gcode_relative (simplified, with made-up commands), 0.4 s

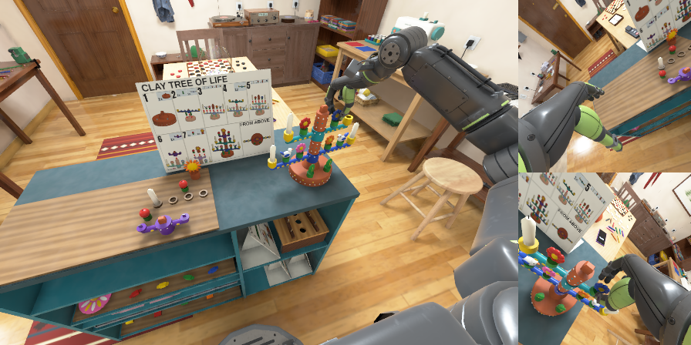R 563 -413 223, 2 -3 -100, 99 16 2, 25, tips 15 27 124, 24 67 126, 7 67 126, -10 41 63, -22 39 56. L 376 398 265, 1 0 -100, -100 0 -1, 96, tips 15 12 123, 21 -106 124, 4 -106 125, -13 -107 122, -28 -104 102. Base. Camera 99 -24 532, 67 -21 -71, -30 -95 0

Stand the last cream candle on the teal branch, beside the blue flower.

T1 G91 G1 X0.2 Y0.1 Z19.7 A0.0 B0.0 C0.0 S27.8
T1 M100 (thumb) 0.0 -2.5 -0.1
T1 M100 (index) 0.0 1.9 0.0
T1 M100 (middle) -0.1 2.0 -0.2
T1 M100 (little) 0.7 -0.1 1.7
